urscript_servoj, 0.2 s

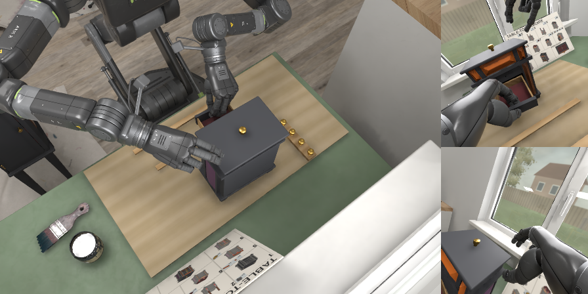R joints 97 58 -85 94 93 -26 17, 619 -189 1088, 35 50 -79, 79 29 53, 60, tips 15 9 125, 24 84 125, 7 84 126, -10 40 66, -22 39 59. L joints 59 15 -60 117 22 -90 72, 463 -58 935, 13 -31 -94, -98 10 -17, 2, tips 15 -39 124, 22 -55 125, 8 -56 125, -10 -41 57, -21 -38 54. Torso joints 256. Base. Camera 926 -383 1887, -34 26 -90, 59 80 1
servoj([1.6955, 1.0113, -1.4866, 1.6461, 1.6303, -0.4451, 0.2901]) # right
rq_move(95) # right
set_thumb([0.015, 0.009, 0.125]) # right
set_index([0.024, 0.084, 0.125]) # right
set_middle([0.007, 0.084, 0.126]) # right
set_ring([-0.010, 0.040, 0.066]) # right
set_little([-0.022, 0.039, 0.059]) # right
servoj([1.0217, 0.2689, -1.0532, 2.0452, 0.3861, -1.5768, 1.2638]) # left
rq_move(250) # left
set_thumb([0.015, -0.039, 0.124]) # left
set_index([0.022, -0.055, 0.125]) # left
set_middle([0.008, -0.056, 0.125]) # left
set_ring([-0.010, -0.041, 0.057]) # left
set_little([-0.021, -0.038, 0.054]) # left
set_torso([0.256])
set_base([0.000, 0.000, 0.0000])

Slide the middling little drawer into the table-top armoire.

set_thumb([0.014, 0.009, 0.125]) # right
set_index([0.024, 0.085, 0.125]) # right
set_little([-0.021, 0.039, 0.059]) # right
servoj([1.0413, 0.2553, -1.0232, 2.0102, 0.4480, -1.5936, 1.2470]) # left
rq_move(255) # left
set_thumb([0.019, -0.068, 0.109]) # left
set_index([0.020, -0.039, 0.118]) # left
set_middle([0.005, -0.042, 0.118]) # left
set_little([-0.020, -0.039, 0.054]) # left
set_base([0.000, 0.000, 0.0003])
